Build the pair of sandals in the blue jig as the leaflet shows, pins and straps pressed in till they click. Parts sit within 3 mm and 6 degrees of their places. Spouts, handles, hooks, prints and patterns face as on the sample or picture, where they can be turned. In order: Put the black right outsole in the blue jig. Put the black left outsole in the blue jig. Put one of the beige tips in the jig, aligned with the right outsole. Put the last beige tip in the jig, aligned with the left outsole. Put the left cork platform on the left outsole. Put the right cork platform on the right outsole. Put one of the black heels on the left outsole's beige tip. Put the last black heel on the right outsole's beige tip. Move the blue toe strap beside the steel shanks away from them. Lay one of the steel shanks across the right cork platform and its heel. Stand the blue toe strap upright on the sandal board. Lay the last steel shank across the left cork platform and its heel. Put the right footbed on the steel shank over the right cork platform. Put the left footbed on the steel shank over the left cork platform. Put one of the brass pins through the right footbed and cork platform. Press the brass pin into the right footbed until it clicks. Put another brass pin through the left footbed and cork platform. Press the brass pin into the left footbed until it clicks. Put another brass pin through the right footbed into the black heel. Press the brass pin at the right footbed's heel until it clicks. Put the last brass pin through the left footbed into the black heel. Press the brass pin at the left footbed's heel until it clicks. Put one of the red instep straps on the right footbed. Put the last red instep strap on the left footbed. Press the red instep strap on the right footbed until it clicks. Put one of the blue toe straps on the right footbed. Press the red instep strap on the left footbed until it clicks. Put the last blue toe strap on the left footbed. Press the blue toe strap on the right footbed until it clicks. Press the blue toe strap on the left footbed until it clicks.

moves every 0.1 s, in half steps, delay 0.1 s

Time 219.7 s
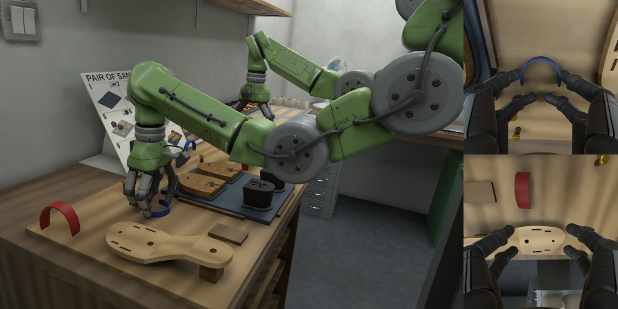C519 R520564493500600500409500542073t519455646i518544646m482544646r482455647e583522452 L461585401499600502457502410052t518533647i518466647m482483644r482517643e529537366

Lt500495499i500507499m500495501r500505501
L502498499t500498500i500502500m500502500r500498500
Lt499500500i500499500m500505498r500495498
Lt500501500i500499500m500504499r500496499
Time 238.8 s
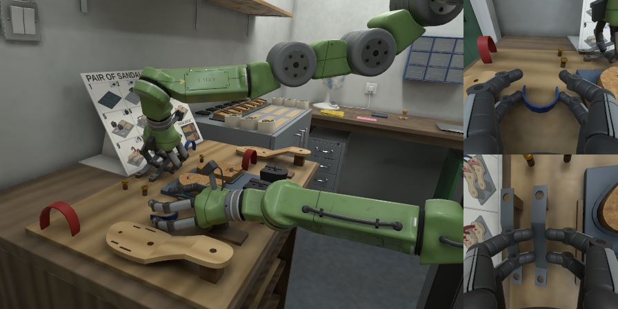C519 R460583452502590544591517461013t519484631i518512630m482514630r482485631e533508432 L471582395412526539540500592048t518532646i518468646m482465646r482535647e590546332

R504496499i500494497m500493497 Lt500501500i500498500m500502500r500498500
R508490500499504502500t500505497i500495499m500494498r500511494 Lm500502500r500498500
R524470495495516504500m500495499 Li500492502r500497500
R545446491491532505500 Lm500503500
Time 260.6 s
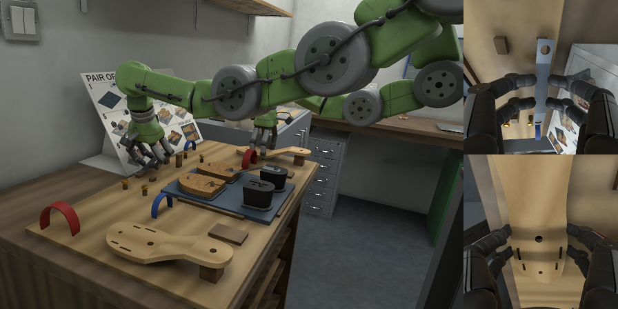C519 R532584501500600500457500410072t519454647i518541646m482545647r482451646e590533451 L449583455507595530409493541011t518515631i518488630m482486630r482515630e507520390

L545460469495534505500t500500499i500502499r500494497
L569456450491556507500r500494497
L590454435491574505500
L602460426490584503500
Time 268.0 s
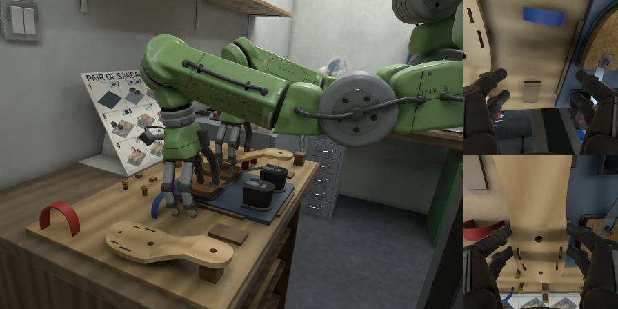C519 R505573446502600501457501410072t518454647i518541646m482545647r482451646e579524440 L484572386520598508534486593098t519557647i518443647m482444647r482557646e544519355

R499506496 L463508448496506516500
L465508448496504516500
L465508448494506516500
L465510448494506514500
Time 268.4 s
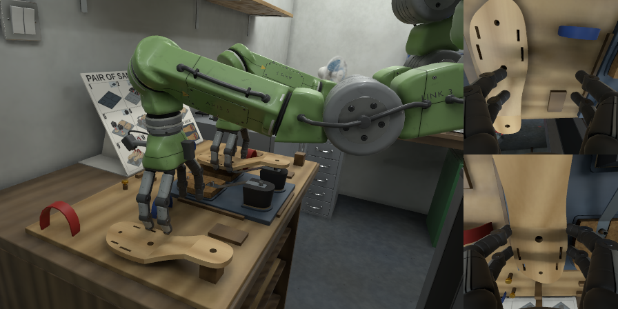C519 R504574445501600500457501410072t518454647i518541646m482545647r482451646e579525440 L476574375509600504539493592098t519557647i518443647m482444647r482557646e545521353

L468510453495504512500
L473508464497504511500
L483504478496502509500
L494502487497502505500
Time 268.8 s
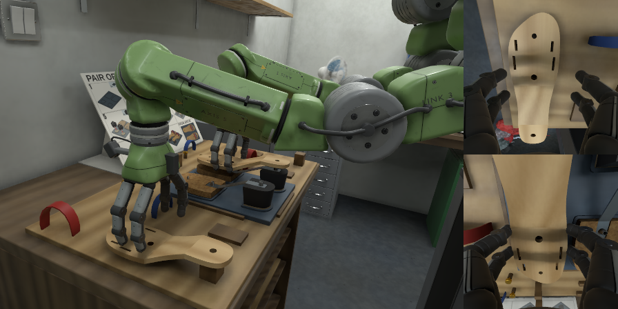C519 R504574445501600500457500410072t518454647i518541646m482545647r482451646e579525440 L470576366502600501542498591098t519557647i518443647m482444647r482557646e544522352

hold
L502498499
hold
hold
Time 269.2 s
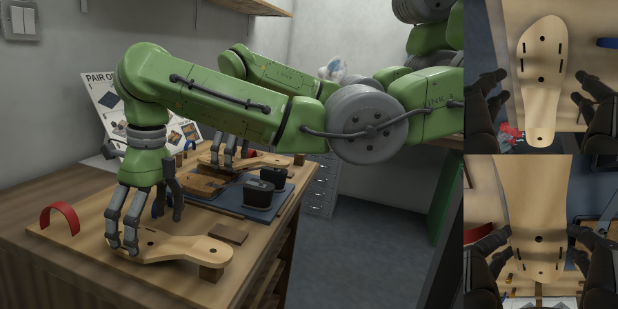C519 R504574445501600500457500410072t518454647i518541646m482545647r482451646e579525440 L468576365500600500543500590098t519557647i518443647m482444647r482557646e544522352

hold
hold
R502498501 L504498501
L505498503
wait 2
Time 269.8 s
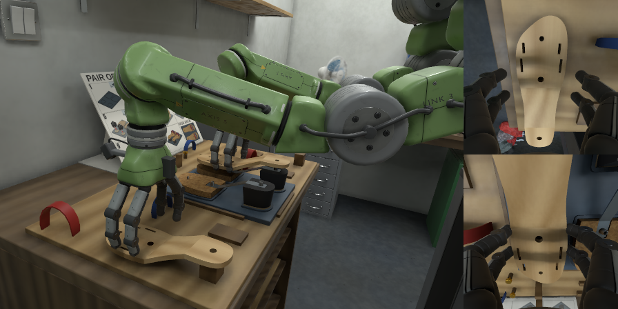C519 R504574445501600500457500410072t518454647i518541646m482545647r482451646e579525440 L469576365500600500543500590098t519557647i518443647m482444647r482557646e544522352

hold
R502502501 L500506500
R503504503 L500514500
R503506503 L502526499
R502506501 L502534499t500496500i500502500m500502500r500497500
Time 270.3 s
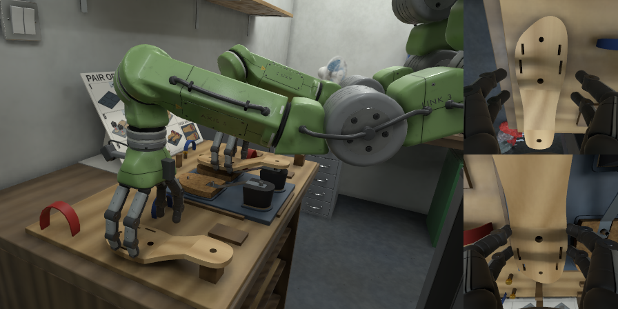C519 R504575446501600500457500410072t518454647i518541646m482545647r482451646e579525440 L468578365500600500543500590098t519557647i518443647m482444647r482557646e544523352

R502506499 L502530499t500491500i500508500m500508500r500491500
R502508499 L502518499t500488500i500511500m500511500r500488500
R502512499 L502508499t500490500i500511499m500512499r500488497
R502516499 Lt500494499i500510496m500508497r500495500
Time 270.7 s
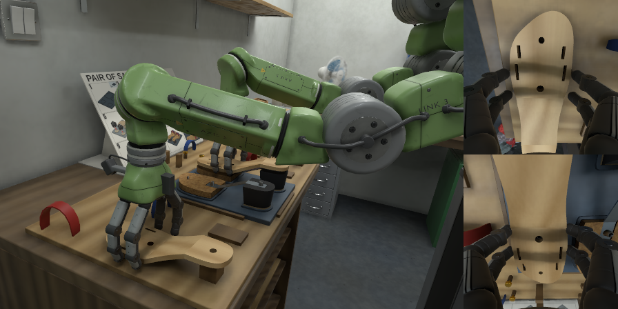C519 R504577446501600500457500410072t518454647i518541646m482545647r482451646e579526440 L468584365500600500543500590084t519549647i518449647m482450647r482550646e544526352

R502512501 Lt500507500i500499500m500502499r500496498
Lt500495500i500516500m500515499r500482499
Lt500481499i500531498m500530497r500465494
Lt500470496i500546490m500544490r500454488
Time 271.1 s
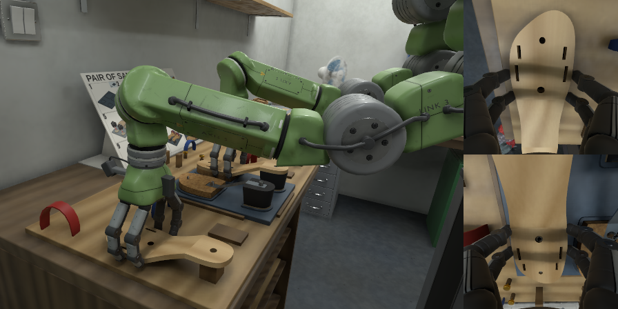C519 R504579446501600500457500410072t518454647i518541646m482545647r482451646e579527440 L468584365500600500543500590081t519549647i518453646m482456645r482545645e544526352

Lr500454487
Lm500542489
Rt500526496i499460487m499456489r499549489
hold
Rt500520498i499469492m499466494r499538494
R504500499t500507500i500489499m500488500r500513500
R504496499t500499500i500500501m500501500r500499500e498510501 Le500498500
Rt500499500i500501501m500501500r500499500
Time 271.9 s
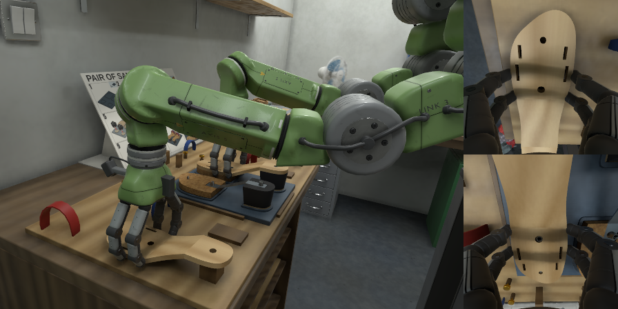C519 R504579446501600500457500410073t519453647i518542646m482546647r482450647e579527440 L468584365500600500543500590078t519548647i518454646m482457646r482544645e544526352

Rt500498500i500501501m500501500r500499500
R502496501t500498500i500501500m500501500r500498500
R502490501t500495500i500507500m500506500r500495500
R500468506t500494500i500512500m500509500r500493500
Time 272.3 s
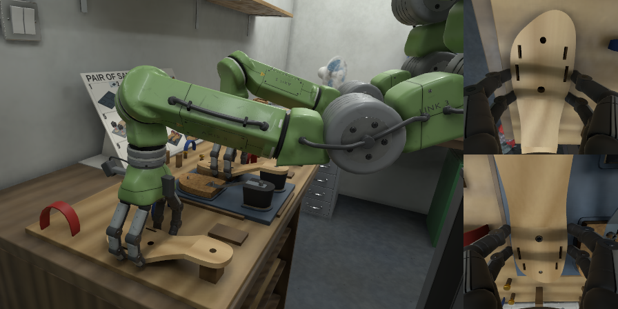C519 R504578446501600500457500410078t519451647i518544647m482548647r482448646e579528440 L468584365500600500543500590078t519548647i518454646m482457646r482544645e544525352

R495446512501500502500i500510500m500507500r500496500 L502496499
R487434520501500504500r500499500 L502490501
R482438526504500505500t500508500i500497500m500498500r500503500 L504480505
R481458530504500505500t500514496i500490500m500491500r500509500 L512460521
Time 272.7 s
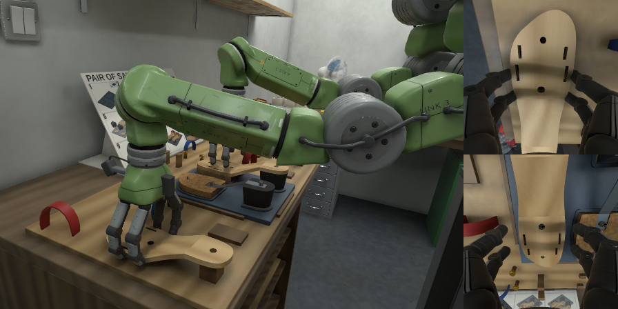C519 R501567449499600501457500410094t519445647i518555647m482555647r482443647e576522441 L468583365500600500543500590078t519548647i518454646m482457646r482544645e545525352

R481482530504500505500t500513495i500488498m500489499r500512500 L521442544
R481496530502500506500t500507496i500488494m500489496r500512497 L536436577
R480498533502500506500t500503496i500488488m500488490r500512492 L546438604
R480500533502500506500t500506493i500488486m500487485r500513486 L551456616
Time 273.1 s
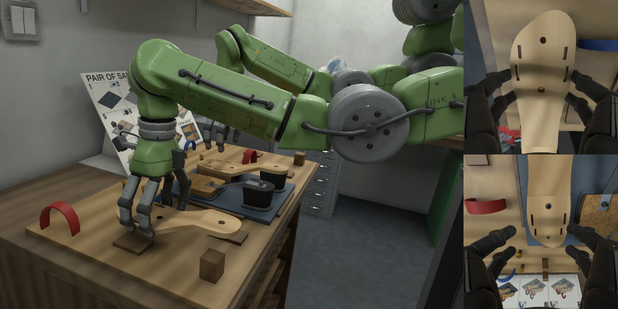C519 R497564455495600502457500410066t519459642i518541643m482543645r482456645e573521443 L473572377499600500543501590078t519548647i518454646m482457646r482544645e547521354

R480500531504500507500t500512489i500489490m500488488r500512487 L554478620
R480504531504500507500i500490494m500489492r500511491 L555500622
R479508529504500507500i500490498m500490497r500510496 L554516620
R480514531504500507500t500502498i500494499m500494499r500509499 L550526613
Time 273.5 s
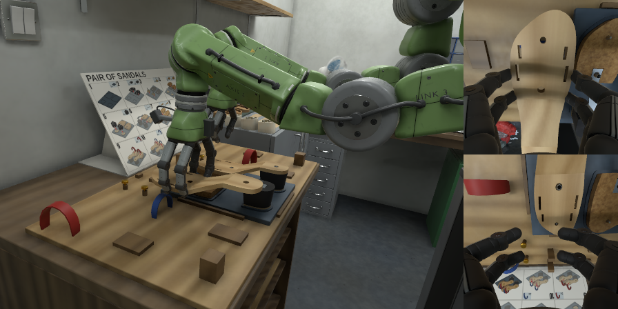C519 R492564461492600504457500410043t519470633i518529631m482530631r482470632e571522445 L483568399499600499543501590078t519548647i518454646m482457646r482544645e547520359

R480518531t500503499i500495500m500495500r500505500 L544526598
R481520530502500506500t500506499m500497500r500504500 L532520570
R481520528502498508500t500504500i500499500m500499500r500501500 L520514540
R481518528504498507500t500506498i500494497m500494497r500506497 L509506516
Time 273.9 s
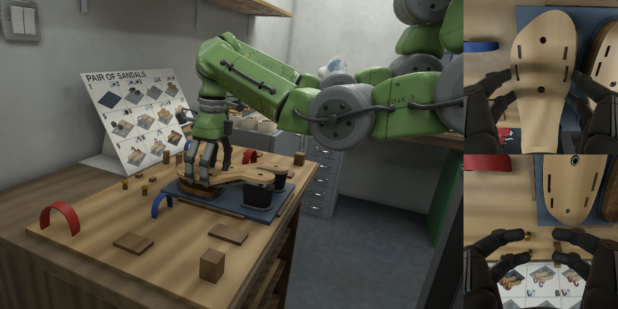C519 R487568468488599506457500410032t519474631i518522631m482522631r482478631e568524447 L491573420500600499543501590078t519548647i518454646m482457646r482544645e546523366

R481518528504500507500t500501500i500499500m500499500r500501500
R481518528504500507500t500502499i500495498m500495498r500505498
R479520529504500507500t500507497i500489495m500488495r500512495
R481520528502500506500t500501501i500502501m500502501r500498501
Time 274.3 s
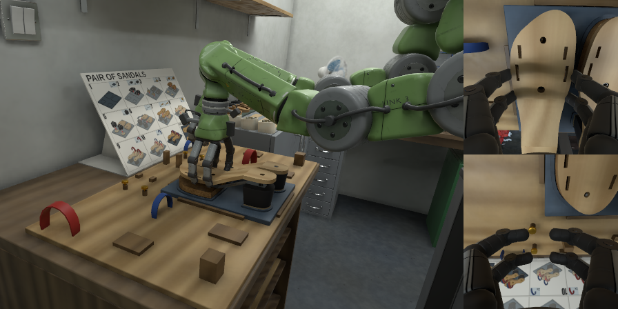C519 R482573475483598508458500409024t519478630i518518629m482519629r482482629e565526449 L492574422500600500543500590078t519548647i518454646m482457646r482544645e546524367

R482518526502500506500
R488514518m500508504
R494510510503500503500
R497504505
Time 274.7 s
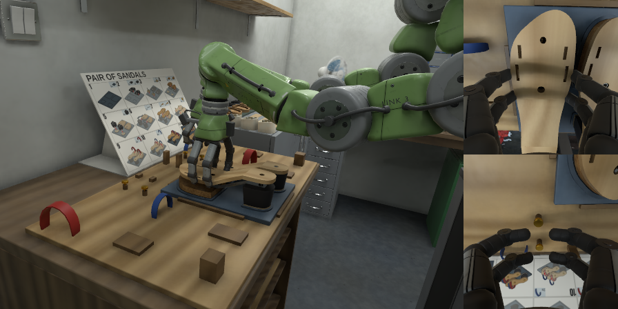C519 R478577480480598509458500409025t519479631i518520630m482520630r482480630e564527451 L492574422500600500543500590078t519548647i518454646m482457646r482544645e546524367

hold
hold
hold
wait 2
L501500498
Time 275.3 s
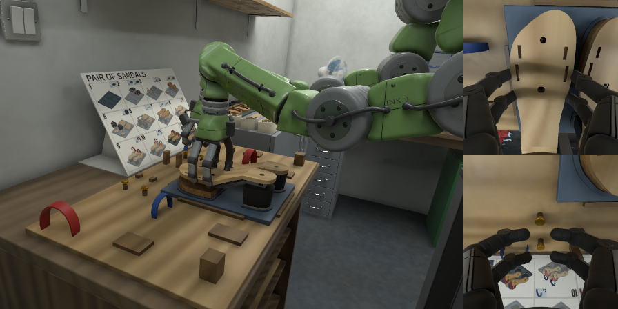C519 R478577481480597510458500409025t519479631i518521631m482521631r482479630e564527451 L492574422500600500543500590078t519548647i518454646m482457646r482544645e546524367

hold
L501498498
hold
hold
R502504499 L501502498
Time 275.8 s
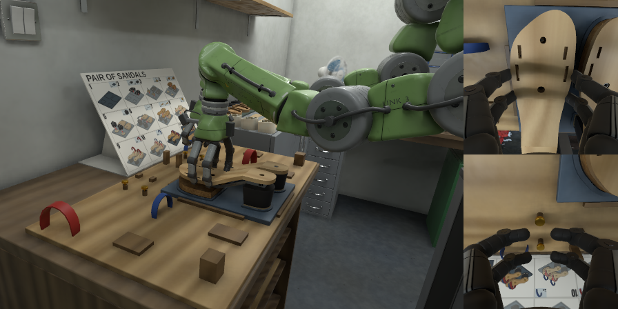C519 R478577480480597510458500409025t519479631i518521631m482521631r482479630e564527451 L492574422500600500543500590078t519548647i518454646m482457646r482544645e546524367

R502510499 L501504498500498500500
R502518499 L501504498
R502524499 L501504498
R502522499 L501506498
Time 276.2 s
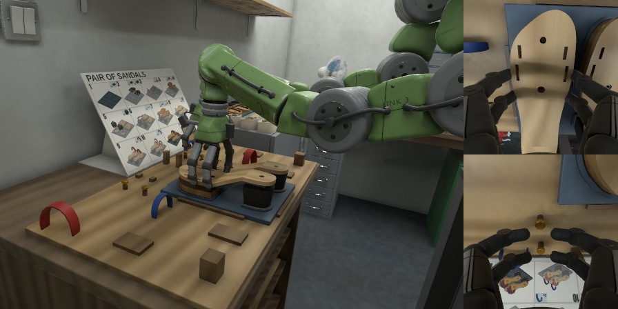C519 R478580481480597510458500409025t519479631i518521631m482521631r482479630e564528451 L492575421500600500542500591078t519548647i518454646m482457646r482544645e546524367

R502514499 L502510499
R502504499 L502512499
L502514499
L501510498
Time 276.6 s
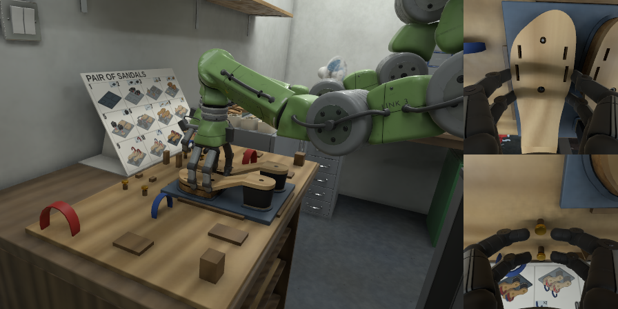C519 R478583481480597510458500409025t519479631i518521631m482521631r482479630e564529451 L492578421500600500542500591078t519548647i518454646m482457646r482544645e546526367

hold
hold
hold
R499502498t500506500i500496500m500496500r500504500 L502500499t500482499i500529496m500528495r500469495
R499506498t500507500i500495500m500495500r500505500 L502498499t500496500i500507500m500507500r500492500
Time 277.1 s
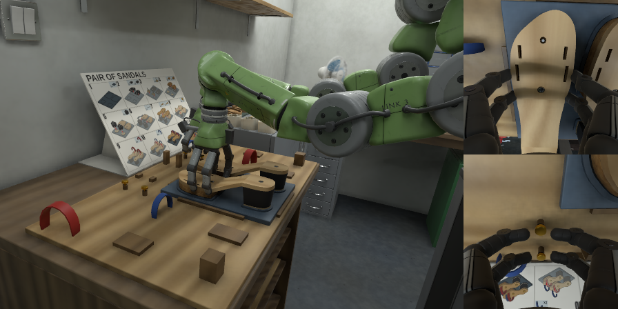C519 R478583481479597510458500409025t519479631i518521631m482521631r482479630e564529451 L492579421500600500542500591078t519548646i518454646m482457646r482544645e546526367

Ri500495500m500495500 L502496499t500501500i500499500m500500501r500500501
Rt500503500i500495500m500495500r500505500 Lt500501500i500499500m500499501r500501501
Rt500502500i500495500m500495500r500505500 L501496498t500502500i500499500m500499500r500502501
Rt500502500i500495500m500495500r500505500 L501490498t500502500i500498500m500498500r500502501
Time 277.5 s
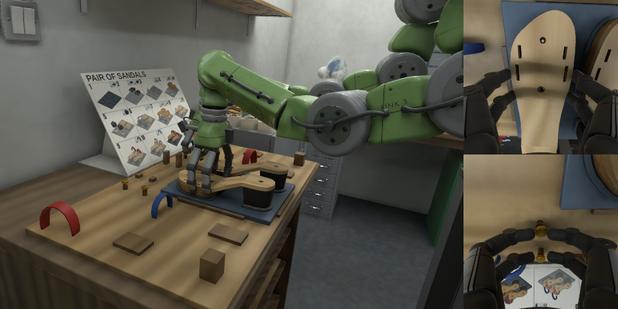C519 R478584481480597510458500409013t519486631i518515631m482515631r482485631e564529451 L492578422500600500542500591083t519550647i518451646m482454647r482547646e546526367

Rt500498499i500500499m500495500r500505500 L497468497500498500500t500506500i500494500m500492500r500508500
Ri500501500m500495500r500505500 L491446498499494498500t500506500i500493500m500491500r500508500
Rm500495500r500505500 L483436499499490496500t500503500i500495500r500506500
Rm500495500r500505500 L474438497499488496500t500492500i500504500m500504500r500496500
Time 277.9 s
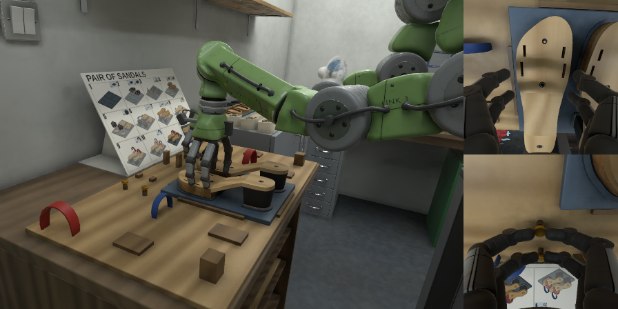C519 R478584481480597510458500409014t519484630i518514631m482509631r482490631e564529451 L491571421501600500539500592094t519556647i518446646m482447647r482554647e543521368

Rm500495500r500505500 L470458496500488494500t500485496i500512499m500511497r500489499
Rt500503499i500496498m500497498r500502498 L472482495500488494500t500485493i500513497m500512497r500488498
R502496499t500503501i500497500m500497500r500502500 L472496495500488494500t500491495i500513492m500512491r500488492
R502488499t500506500i500495500m500498499r500503499 L472498495500486494500t500496495i500513485m500513486r500487485
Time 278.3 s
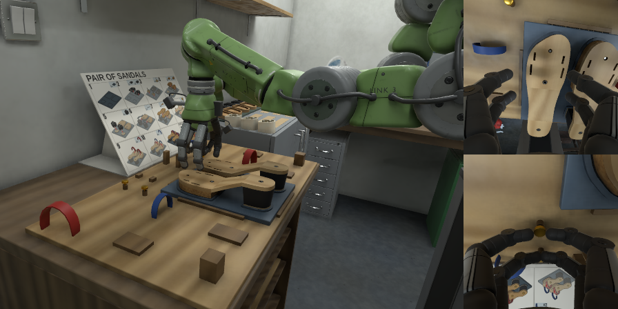C519 R478584481480597510458500409013t519485630i518514631m482506631r482493631e564529451 L485564421505600500532499595072t519542643i518455645m482456645r482546646e539517370

R503466497t500501500i500499500m500498499r500502499 L470498496499486496500t500494493i500512487m500511487r500488486
R506442492t500502498i500496497m500495496r500505496e496478501 L470500498499486496500t500489490i500510492m500510492r500489491
R518428476t500503497i500493495m500493495r500507495e506478492 L472504495501488496500i500510497m500510497r500489497
R531428456i500494496 L472508495501488496500i500506500m500505500r500494500
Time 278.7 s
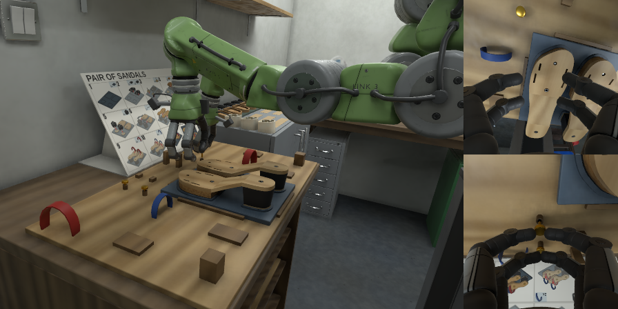C519 R478578480479597510458500409010t519487631i518512631m482506631r482493631e564527451 L479564420509600500522498597048t519534635i518470631m482470631r482530631e533515373

R552454427t500505498i500493497m500492497r500507497 L474514495500486494500t500497499i500505500m500505500r500495500
R565480405 L472518495498486494500t500495500i500504500m500504500r500496500
R572502395 L472520495499486496500i500501500m500501500r500499500
R571510399i500493496 L470518496499488496500t500495499i500503499m500502499r500497499
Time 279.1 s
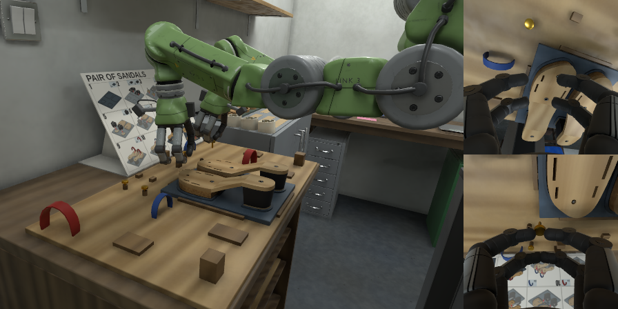C519 R489567464479597510458500409010t519487631i518512631m482505631r482494631e578529442 L471567419514599501512498599032t519525631i518478631m482478631r482522631e525514375

R558516417 L470518498501488496500t500499500i500501500m500501500r500499500
R542516441 L470518498499486496500t500501499i500502499r500498499
R522512469 L472522495498486494500t500499499i500505498m500505498r500495498
R511506487 L472520497499488496500t500499500i500501500m500501500r500499500
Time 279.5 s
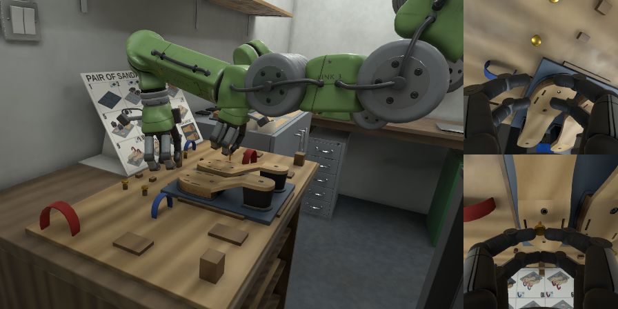C519 R500570448479597510458501409009t519487631i518512631m482505631r482494631e587532439 L465572419518598501502498600028t519524630i518479630m482479630r482521630e518514377

L472520497499488496500t500497499i500503499m500504499r500497499
L476518496499488496500t500499500i500497501m500498501r500502501
L482514497499492498500t500499501r500502501
L491510496500496500500
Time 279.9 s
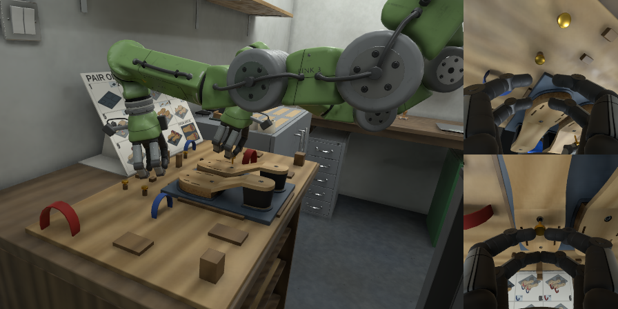C519 R501571448479597510458500409009t519487631i518512631m482505631r482494631e588532439 L460576418522598502494500600024t519521630i518482630m482482630r482518629e513513378

L498504499500498500500
L502500499
hold
hold
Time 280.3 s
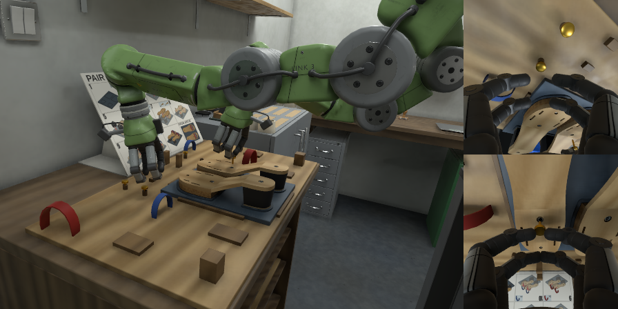C519 R501571448480597510458500409009t519487631i518512631m482505631r482494631e588532439 L458577418522597502492500600026t519521631i518479630m482479630r482520630e511513378

hold
R500502500501500502500t500506496i500491495m500491494r500509495 L502502499
R500506500501500504500t499509495i500487492m500487491r500513492 L502508499
R502508499502500506500t499510494i500485491m500485490r500515490 L502518499
R502510499502500506500t500511494i500484491r500516490 L504526499
